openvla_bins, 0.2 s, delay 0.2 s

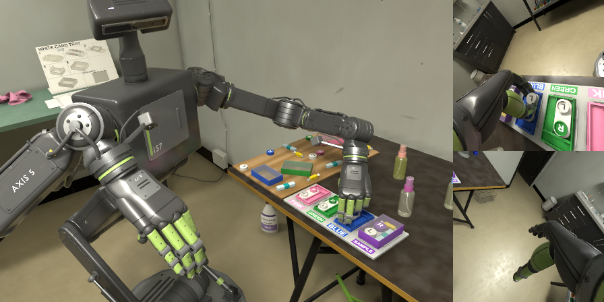R -88 152 552, 8 89 44, 84 17 -51, 96, tips 15 -12 123, 21 106 124, 4 106 125, -13 107 122, -28 104 102. L 312 167 932, 8 89 44, 30 -45 84, 22, tips 14 -27 125, 24 -64 126, 6 -64 125, -10 -43 56, -22 -42 51. Base. Camera 620, -8 -89 -44

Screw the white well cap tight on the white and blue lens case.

128 128 128 128 128 128 255 128 128 128 128 128 128 128 128 128 128 128 128 128 128 128 128 128 128 128 128 128 96 128 130 128 128 124 127 128 125 128 128 129 131 128 129 130 128 128 128
